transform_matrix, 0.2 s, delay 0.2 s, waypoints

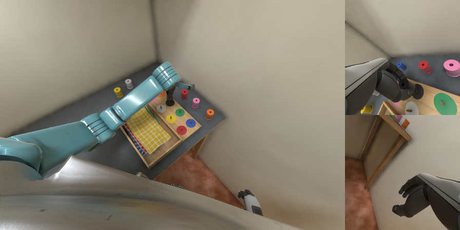R 201 -268 663, 10 0 -100, 100 0 10, 34, tips 15 22 125, 21 71 125, 4 71 126. L 542 148 871, 0 0 -100, -94 -34 0, 27, tips 15 -24 124, 21 -66 125, 4 -66 125. Base. Camera 128 19 1366, 51 15 -85, 27 -96 0
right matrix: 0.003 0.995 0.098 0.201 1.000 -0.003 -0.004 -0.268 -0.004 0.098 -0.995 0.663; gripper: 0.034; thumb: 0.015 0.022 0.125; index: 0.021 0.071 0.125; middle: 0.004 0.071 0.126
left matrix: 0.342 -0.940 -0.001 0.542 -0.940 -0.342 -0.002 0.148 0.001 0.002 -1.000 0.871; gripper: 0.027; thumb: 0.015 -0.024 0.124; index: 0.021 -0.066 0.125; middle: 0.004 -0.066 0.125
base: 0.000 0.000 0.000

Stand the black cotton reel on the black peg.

right matrix: 0.004 0.996 0.094 0.201 1.000 -0.004 0.004 -0.268 0.004 0.094 -0.996 0.663; thumb: 0.016 0.022 0.125; middle: 0.004 0.071 0.125
left matrix: 0.338 -0.941 -0.003 0.542 -0.941 -0.338 -0.005 0.149 0.004 0.004 -1.000 0.863; gripper: 0.013; thumb: 0.016 -0.035 0.122; index: 0.021 -0.060 0.124; middle: 0.004 -0.062 0.124
